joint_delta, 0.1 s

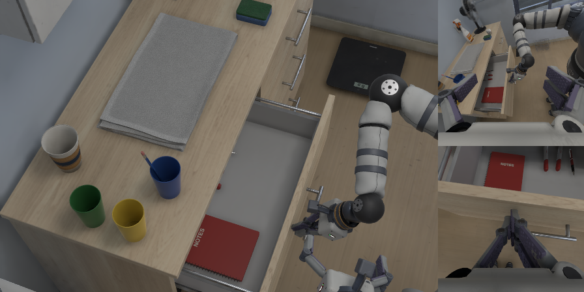R joints 113 21 69 123 -134 -79 -76, 420 -35 148, 58 6 -81, 13 -99 2, 0. L joints 151 76 90 114 -31 -68 135, 315 156 522, 18 -86 -48, -97 -6 -25, 120. Torso joints 397. Camera 333 642 1570, 22 -50 -84, -94 -35 -3

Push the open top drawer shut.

R490514490405458588435501 L496501498501500501497500 T501
